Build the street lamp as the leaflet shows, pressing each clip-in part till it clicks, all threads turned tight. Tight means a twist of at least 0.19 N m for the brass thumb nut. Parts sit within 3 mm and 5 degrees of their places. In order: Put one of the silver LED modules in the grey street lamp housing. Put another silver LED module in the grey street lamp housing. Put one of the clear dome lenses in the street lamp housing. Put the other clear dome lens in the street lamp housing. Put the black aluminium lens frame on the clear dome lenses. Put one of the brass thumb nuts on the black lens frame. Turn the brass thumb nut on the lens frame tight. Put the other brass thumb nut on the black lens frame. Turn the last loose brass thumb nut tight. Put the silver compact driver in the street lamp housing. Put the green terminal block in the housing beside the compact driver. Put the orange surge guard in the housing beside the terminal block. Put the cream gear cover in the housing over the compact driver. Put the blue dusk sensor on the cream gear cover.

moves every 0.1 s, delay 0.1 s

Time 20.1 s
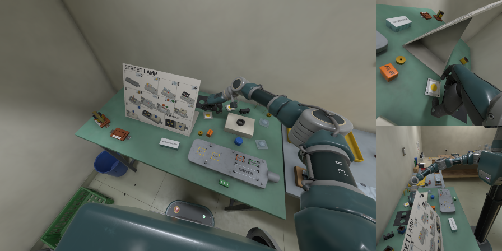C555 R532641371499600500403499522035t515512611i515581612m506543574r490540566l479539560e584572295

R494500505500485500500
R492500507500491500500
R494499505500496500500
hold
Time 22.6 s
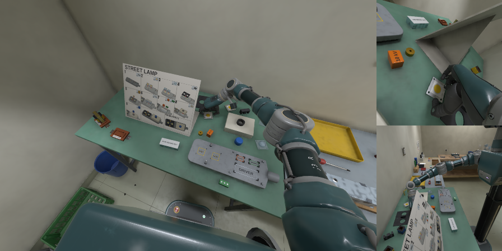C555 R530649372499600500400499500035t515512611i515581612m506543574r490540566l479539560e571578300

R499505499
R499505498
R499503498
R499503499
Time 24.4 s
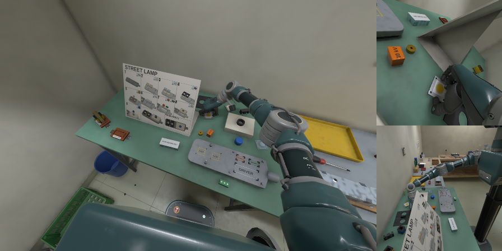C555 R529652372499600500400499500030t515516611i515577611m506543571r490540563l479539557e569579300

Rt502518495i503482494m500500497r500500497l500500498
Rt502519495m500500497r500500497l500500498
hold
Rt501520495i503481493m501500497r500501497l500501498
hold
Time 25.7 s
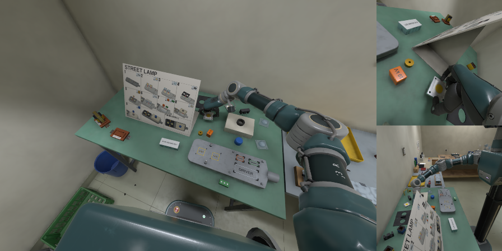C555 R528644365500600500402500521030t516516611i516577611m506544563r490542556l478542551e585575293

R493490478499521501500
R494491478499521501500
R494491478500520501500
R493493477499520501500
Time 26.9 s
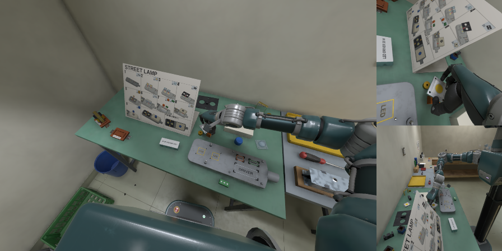C555 R522636338497600498452500588030t516516611i516577611m506545563r490543556l478542551e605562280

R493497477500521501500e498514498
R494497477500521501500e497512500
R493498477500521501500e495511503
R493498476500521501500e492515504
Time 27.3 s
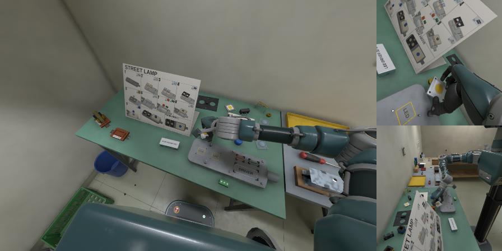C555 R520635329495600500479499598030t516516611i516577611m506545563r490543556l478542551e605568278

R493499476500521500500e491516506
R494500476499521500500e488516508
R493500476499520500500e486516509
R493501477500520501500e484517509
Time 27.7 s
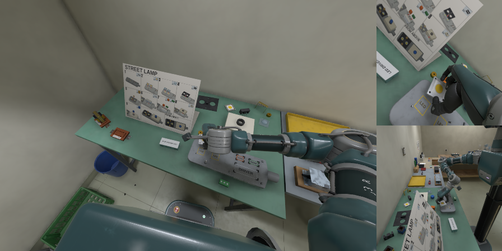C555 R518634320495600501508499600030t516516611i516577611m506545563r490543556l478542551e601574281

R493502476500520501500
R494505479500515500500
R495506483500509499500
R497506490500504499500t500520494
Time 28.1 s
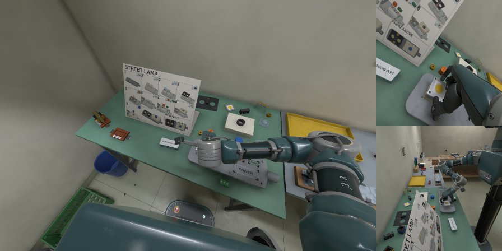C555 R516636312494600503531499595030t516516611i516577611m506545563r490543556l478542551e595582284

hold
hold
hold
hold
hold
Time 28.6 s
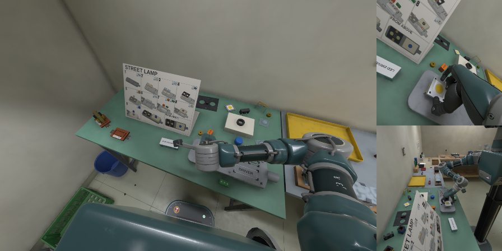C555 R516637310495600503533499594030t515516611i516577611m506545563r490543556l478542551e593584284

hold
R499500499
R498502500500501500500
R497504500499501500500
R496505501
R497506500
R498506500
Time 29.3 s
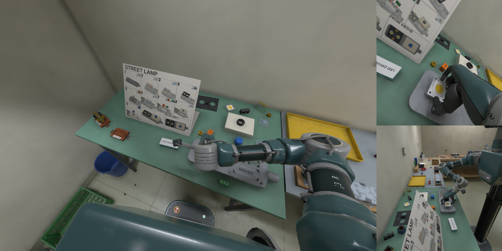C555 R515638311494600502534500594030t515516611i516577611m506545563r490543556l478542551e592585284

R499505499500501500500
R499504499
R498503499
R498503499
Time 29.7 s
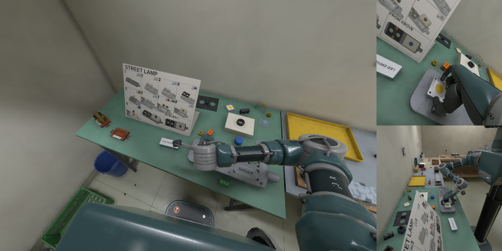C555 R515640311494600502535500594030t515516611i516577611m506545563r490543556l478542551e592586284

R499503499
R499503499
R499503499
R499504499
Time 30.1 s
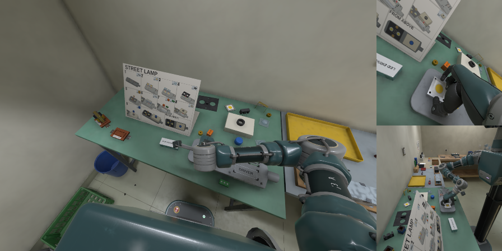C555 R515642311494600502535500594030t515516611i516577611m506545563r490543556l478542551e592587284

R499504499
R499504499e501498501
R499503499
R499503499
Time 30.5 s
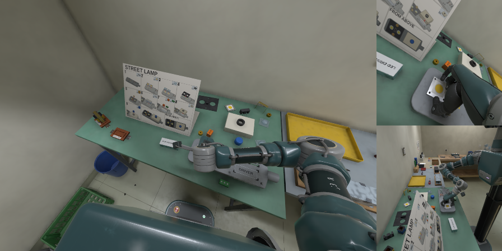C555 R515643311494600502535500594030t515516611i516577611m506545563r490543556l478542551e591587284

R499503499
R499503499
hold
hold
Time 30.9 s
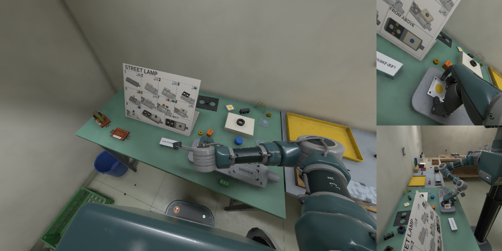C555 R515644311494600502535500594030t515516610i516578611m506545563r490543556l478542551e591587284

R499500500
hold
hold
R499500499
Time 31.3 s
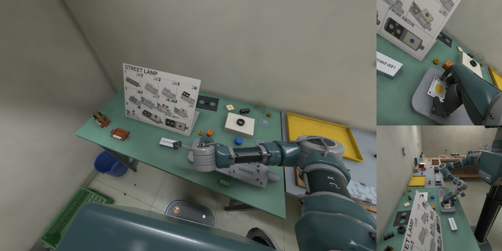C555 R515644311494600502535500594030t515516610i516578611m506545563r490543556l478542551e591587284

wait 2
R499499499t501512498i502488497
Rt500502500i500498500
R499497499t500499501i500501501
R499495499
R499494499t499498502i500501502
R499494500t500496504i500503504m500499504r500499502l500499501
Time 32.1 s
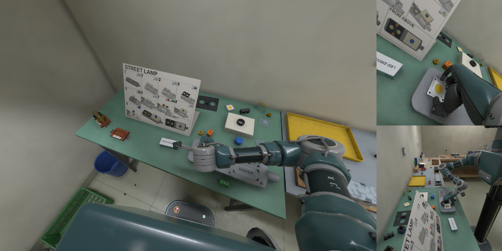C555 R515643311494600502535500594030t515516611i516578612m506545563r490543556l478542551e591587284

R499496500t500496503i499504503m500499507r500498506l501497503
Rt501496502m500498507r500499504l501498506
Ri500502500m500500506r501497504l501499504
Rm500500505r501498504l500500502
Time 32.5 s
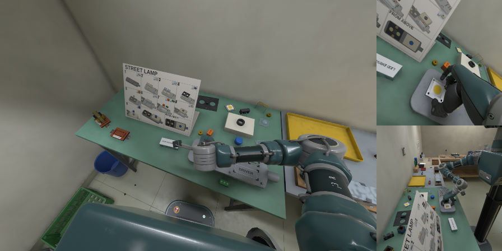C555 R515641311494600502535500594036t515512615i515582616m506543569r490541560l478540554e592586284

Ri500501500l500500502
Rr500500502l500500503
Rr500500502l500500502
R499497499l500500502
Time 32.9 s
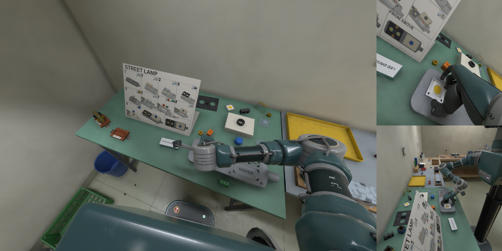C555 R515641311494600502535500594038t515510615i515583616m506543574r491539564l478540557e592586284

R499491499r499501502e501490500
R499482499l501499501e501482500
R498476499e500477500
R498475499e500477500
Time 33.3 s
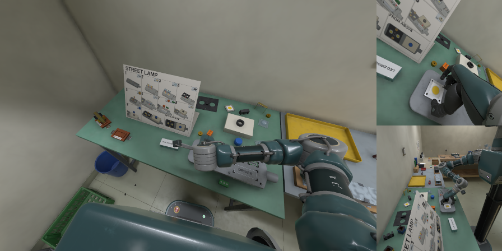C555 R515641311494600502535500594038t515510615i515583616m506543574r490540566l478539559e592586284

R499478499e501477499
R499485500e501481499
hold
R499499499
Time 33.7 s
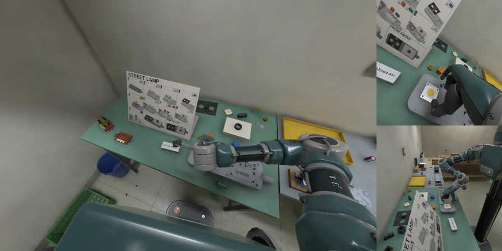C555 R515641311494600502535500594038t515510615i515583616m506543574r490540566l479539559e592586284

hold
hold
hold
R504495507t500501497i500499497
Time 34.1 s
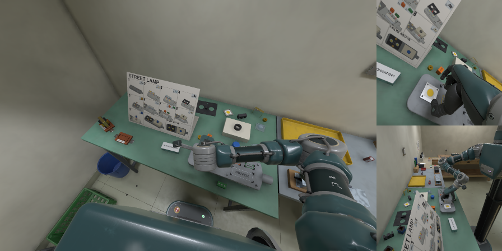C555 R515641311494600502535500594038t515510615i515583616m506543574r490540566l479539559e592586284

R510491516500499499500t500503500i500497500
R519491529500495499500t500511498i501489498m500500498r500500498l500501498
R526495539500491499500t500503500i500497500m500501500r501500500l500501500e525475487
R531498546500489499500t500509498i501491497m500500498r500500498l500500499e526473485
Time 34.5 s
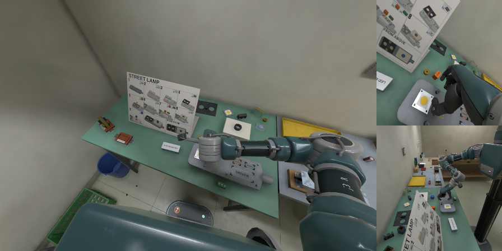C555 R520639319495600501531500595029t515516614i515576614m506543573r490540565l479539558e595582283

R533500547500488499500t501514496i502487495m500500497r500500497l500500498e522477485
R533501547501488499500t500495498i500506499m500500501r500500501l500499501e517482487
R533502548501488499500e512485491
R532504548501488499500r500500502l500500502e508487495
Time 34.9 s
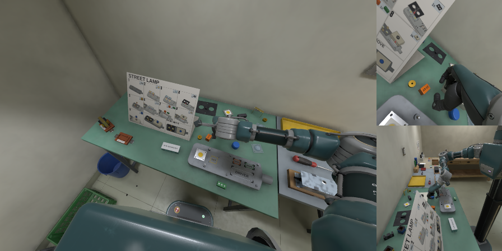C555 R533639338496600501515500599022t516521611i516573612m506543572r490540564l478539558e604573278

R532505548501488499500r500500501e504488499
R533506548501488499500
R533506548500488499500
R532508547500488498500l501500500
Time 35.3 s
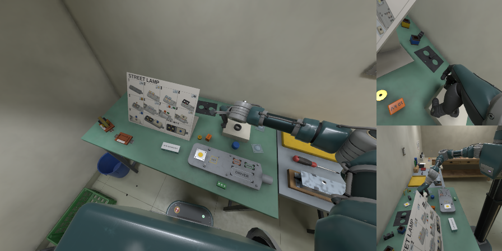C555 R547642358497600500498500600035t515513611i515582612m506544574r490540566l478539559e605568277

R531509546501488498500
R531510546501488499500
R531511545501489499500
R528512541502490498500
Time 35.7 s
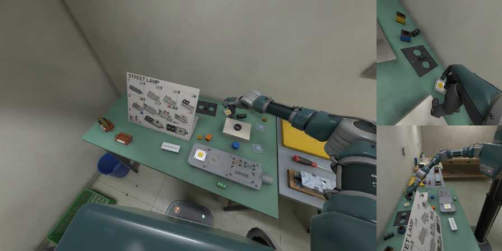C555 R559646377499600500482500598035t515513611i515582612m506544574r490540566l479539559e601567283

R523514533501491498500
R515515522501494499500
R508514512
R503508504
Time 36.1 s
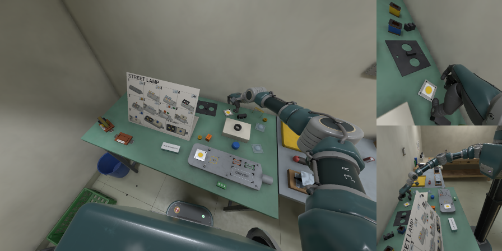C555 R568652389500600501472499596035t515513611i515582612m506544574r490540566l479539559e591574289

hold
hold
hold
hold
hold
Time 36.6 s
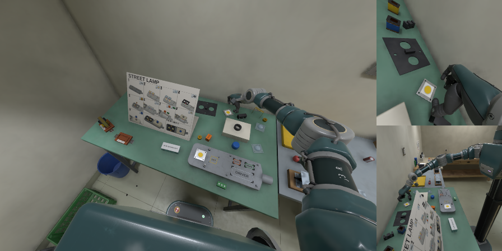C555 R569653390500600501472499596035t515513611i515582612m506544574r490540566l479539559e588576290

hold
R498499498500499500500
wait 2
R499498498
hold
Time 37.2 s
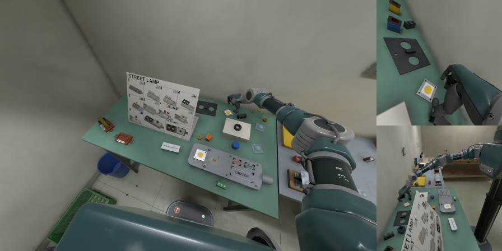C555 R569653390500600501471499596035t515513611i515582612m506544574r490540566l479539559e588576290

hold
R498499498
R497501498
R496503498
R495505497
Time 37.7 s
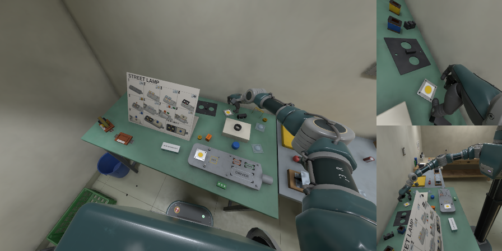C555 R568653390500600501471499596035t515513611i515582612m506544574r490540566l479539559e589576290

R495505497500501500500
R495505497
R496504497
R496504497500500499500
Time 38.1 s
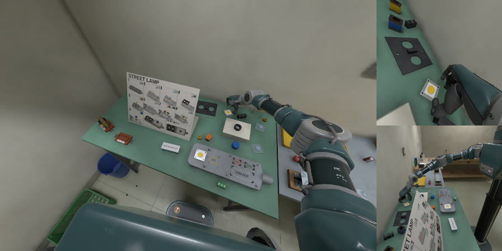C555 R567656390500600501472499596035t515513611i515582612m506544574r490540566l479539559e588577290

R497505498e495500503
R496505498e495501503
R497504498500501500500
R497505497
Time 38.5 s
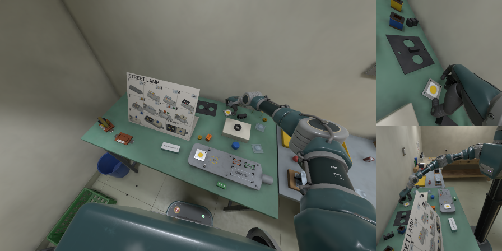C555 R566658389500600501472499596035t515513611i515582612m506544574r490540566l479539559e587577291

R497505498
R497505498
R497504498
R498505498
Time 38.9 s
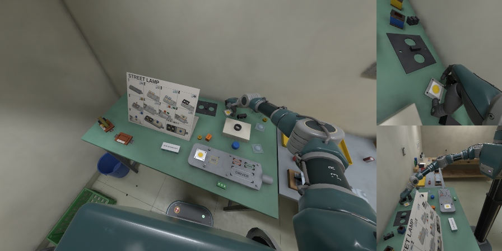C555 R566660389500600501472499596035t515513611i515582612m506544574r490540566l479539559e586578291

R498505498
R498505498
R498505498
R498505498
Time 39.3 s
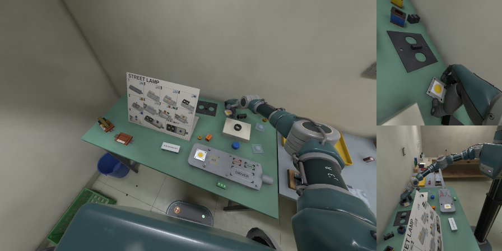C555 R566663389500600501472499596035t515513611i515582612m506544574r490540566l479539559e585580291

R499504499
R499502499
R499502498
R498503498
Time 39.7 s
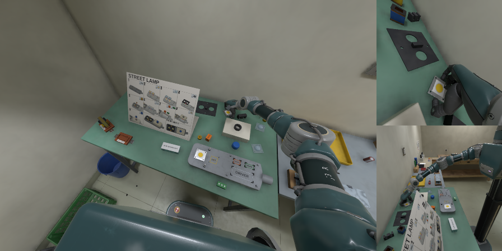C555 R566665389500600501472499596035t515513611i515582612m506544574r490540566l479539559e584582291

R499503498
R498499498
hold
Rt500499501
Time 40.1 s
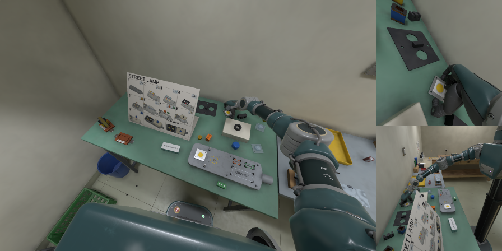C555 R566665389500600501472499596035t515513611i515582612m506544574r490540566l479539559e584582292

R499499499
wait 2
Rt500500499i500499499
Rt500503500i500497500
Rt500511499i501489498m500500498r500500498l500500498
Rt501516497i502484496m500500497r500500497l500500497
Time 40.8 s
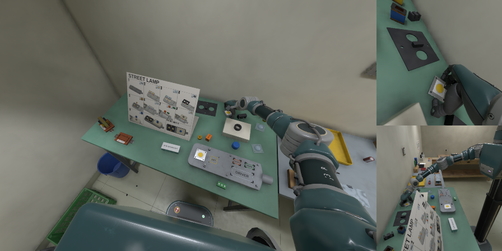C555 R566665389500600501472499596035t515512611i515581612m506544574r490540566l479539559e583582291

Rt502522495i503479493m500500497
Rm500500497r500500497l501500497
Rt502521495m500500497r500500497
Ri503482494m500500497l501501498
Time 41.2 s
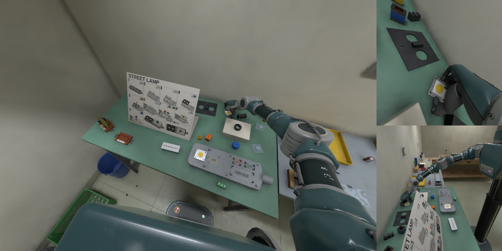C555 R566665389500600501472499596030t515516610i516577611m506544571r490540563l479539556e584582292

Rm500500497r500500497l500500498
Rm500500497l500500498
R498499497
R497490495t501519495m500500497r500501498l500501498
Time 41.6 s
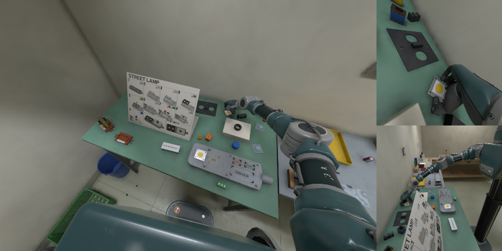C555 R566665389500600501472499596030t516516611i516577611m506544566r491540559l479540553e584582292

R495479490500502500500
R491470479500505500500
R486467467500508501500t501520494i503481493m500501498r499501499l500501499e536474480
R481470457500510501500e535481475
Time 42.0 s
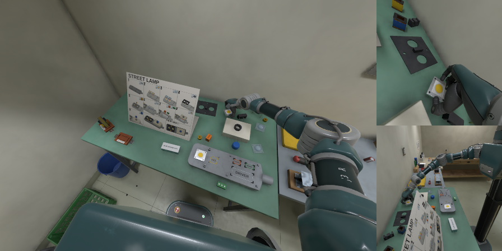C555 R564657383500600501476499597029t516516611i516577611m506544564r491541558l479541552e591575289

R478474451499511501500e531490472
R476480448499511501500r500501499e526496472
R476483447499512502500e522500473
R476487445499512502500e517501477
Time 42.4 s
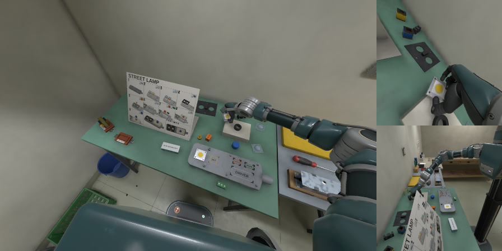C555 R556647365499600501491499600030t516516611i516577611m506545562r490542557l478541551e604570278

R475489444499512502500e514503479
R475492444499511501500e510505483
R475494444499511501500e507509485
R476497444499511501500e503511489
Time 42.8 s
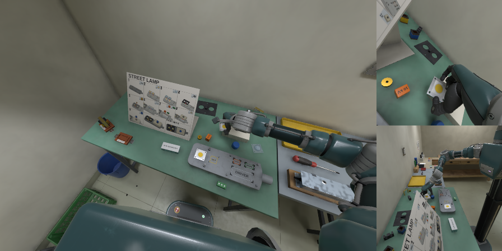C555 R547643343497600501507499600030t516516611i516577611m506545562r490542556l478541551e610571269

R475499443499512501500e501513492
R476502443499512501500e498516495
R476504444499511501500e494520498
R478508449499510501500e492523499
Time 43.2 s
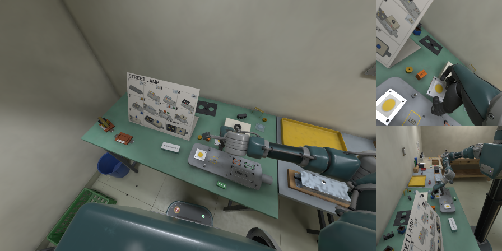C555 R538642321496600502523499597030t516516611i516577611m506545562r490542556l478541551e611576266

R481511457500509500500e489523502
R486514470500506500500
R491514482499503500500
R496510492
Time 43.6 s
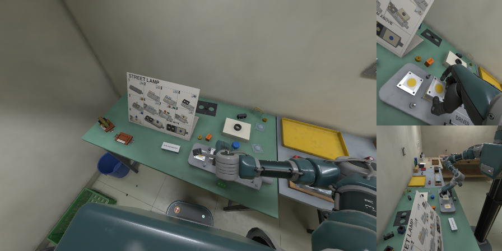C555 R532646306495600503534499594030t516516611i516577611m506545562r490542556l478541551e607585266

hold
hold
R498499499
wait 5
R500500500
R500501500
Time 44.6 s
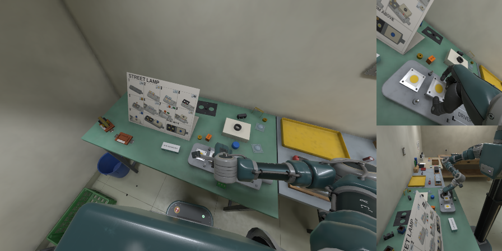C555 R531648304495600502534500594030t516516611i516577611m506545562r490542556l478541551e606587266

hold
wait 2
R499500499
R499503499501500501500
R499505499
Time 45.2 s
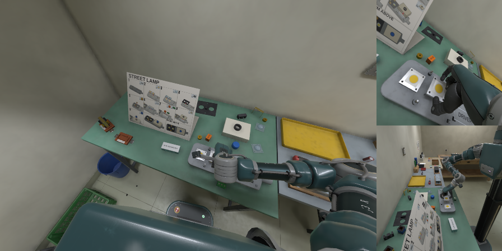C555 R532649305495600502534500594030t516516611i516577611m506545562r490542556l478541551e606587266

R499506499502500502500
R499506499
R500506499501500501500
R500505499501500501500
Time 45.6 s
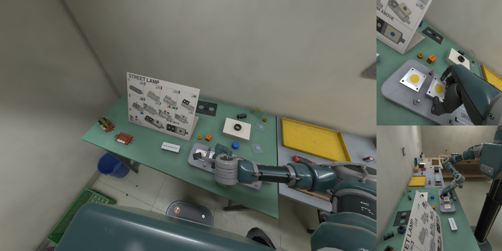C555 R532651305492600504534499594030t516516611i516577611m506545562r490542556l478541551e607588264

R499504499
R499504499
R498503500
R499503500
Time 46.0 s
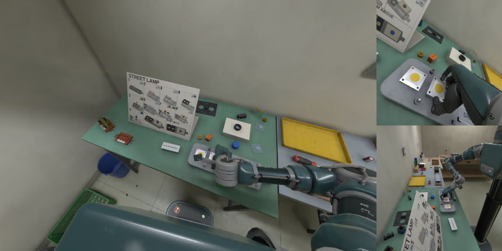C555 R532653305491600505534499594030t516516611i516577611m506545562r490542556l478541551e607589263

R499503500
R499503499
R499503499
R499503499
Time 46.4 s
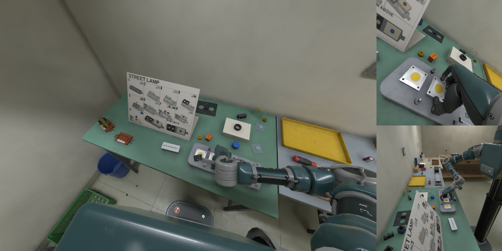C555 R532654305491600505534499594030t516516611i516577611m506545562r490542556l478541551e607589263

R499503499
R499503499
R499503499
R499504499
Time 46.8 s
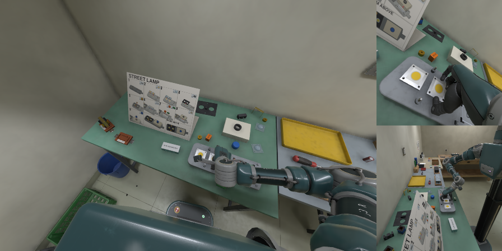C555 R532656305491600505534498594030t516516611i516577611m506545562r490542556l478541551e607590262

R499504499
R499504499
Rt502519495r500501499
R499500500
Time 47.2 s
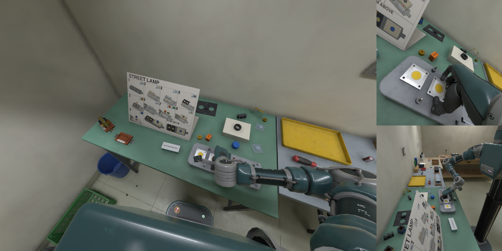C555 R532656305491599505534498594030t516517610i516578611m506545562r490542556l478541551e607590263

hold
hold
R499500499
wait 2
R499499499t501510498i501490497
R499498499t499500500i500499500
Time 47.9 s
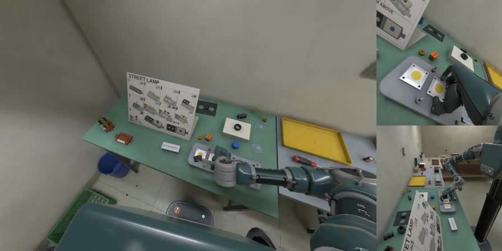C555 R532656305491600504534499594030t516516610i516578612m506545562r490543556l478541551e607590262

R499497499t500499502i500501502
R499496499t500500501i500500501
R499494500t500499502i500501502
R499494500t500496503i500504503m500499505r500500503l500500503
